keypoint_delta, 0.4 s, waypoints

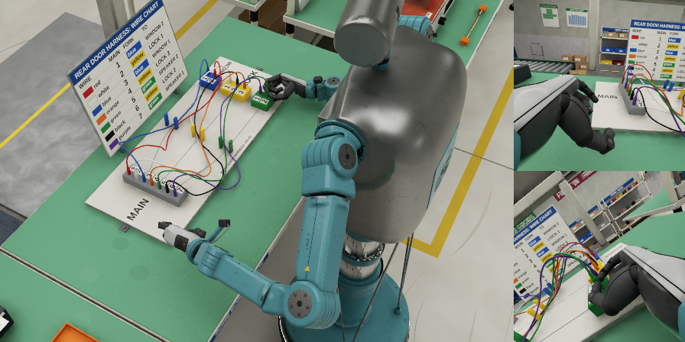R 17 1389 1485, -87 21 -45, -46 -2 89, 0, tips 19 36 106, 19 55 108, 6 45 63. L -201 1349 940, 1 67 75, 98 15 -15, 39, tips 15 -10 115, 15 -84 116, 6 -44 74. Base. Camera 1443, -1 77 64, 100 1 0

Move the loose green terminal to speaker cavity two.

R501505500500500500500500500t501519488i504482487m500500499 L500500500505500500496499501t499500500i501500500m500500500 B500500500
